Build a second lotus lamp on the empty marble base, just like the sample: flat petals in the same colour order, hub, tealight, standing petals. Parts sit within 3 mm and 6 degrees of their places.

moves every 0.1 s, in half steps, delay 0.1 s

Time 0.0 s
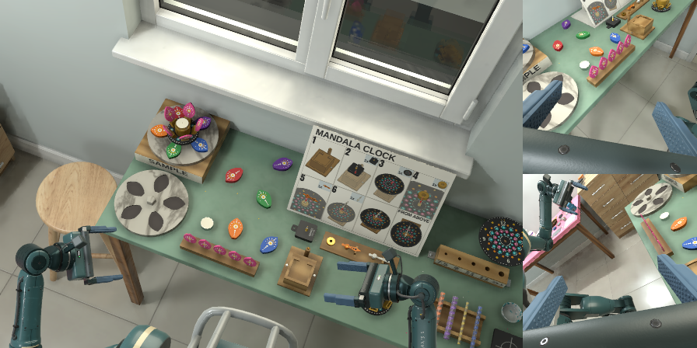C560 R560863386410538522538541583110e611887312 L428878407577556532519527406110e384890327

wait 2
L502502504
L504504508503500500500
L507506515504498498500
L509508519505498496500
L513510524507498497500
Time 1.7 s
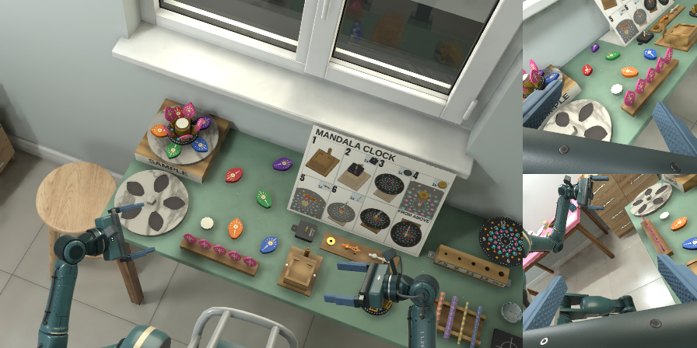C560 R560863386410539522538541583110e612887312 L445888432577540549526551418110e393900337

L573510556529498501500
L581504554532498503500
L589498550535500502500e537518538
L589498547537498506500e537516538
L566516549537490516500e536518525
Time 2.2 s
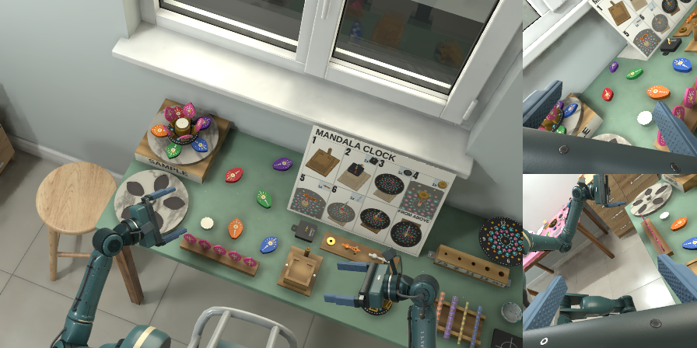C560 R560863386410539522538541583110e611887312 L466890446576527559525572435110e402906347

L541534550539484525500e536520511
L530540545541482529500e535520502
L534534538544482531500e536522501
L545524529549486534500e539522503
L555514519552490537500e539518503
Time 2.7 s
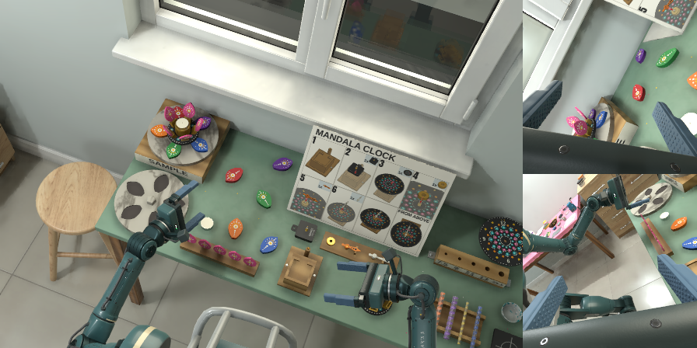C560 R560863386410539522538541583110e612887312 L479898458561516578508596474110e413912351

L552510509551494543500e528510505
L547510503549498552500e515502510
L549482503560502554500e510498521
L565430504578506549500e515494538
L582390494592510547500e523490550
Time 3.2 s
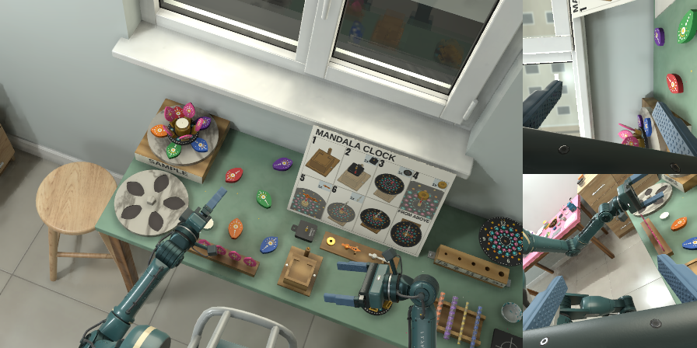C560 R560863386410539522538541583110e611887312 L491896460556501583469593520110e417913354

L595380476597512546500e525486554
L601388453600514545500
L605404434600516545500
L608424419600518545500e523478550
L607446406600520545500e526478547
